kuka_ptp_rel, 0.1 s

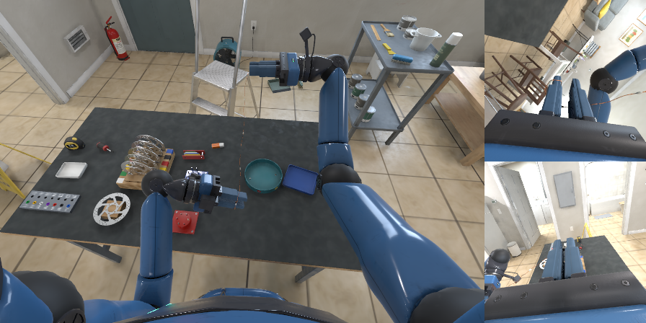R joints 2 50 70 89 -91 120, 680 -10 1305, 3 100 -3, 100 -3 0, 8. L joints 2 -5 129 74 -102 -122, 371 16 1095, 1 -94 -35, 43 -31 85, 16. Torso joints 725. Base. Camera 104 3 1642, 59 2 -81, 4 -100 0

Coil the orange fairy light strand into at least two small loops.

R: PTP_REL {A1 -0.64, A2 0.20, A3 -4.12, A4 -0.23, A5 0.75, A6 -3.89}
R: GRIP(0.0)
L: PTP_REL {A1 -1.37, A2 0.94, A3 2.83, A4 -0.02, A5 -0.03, A6 4.01}
L: GRIP(16.3)
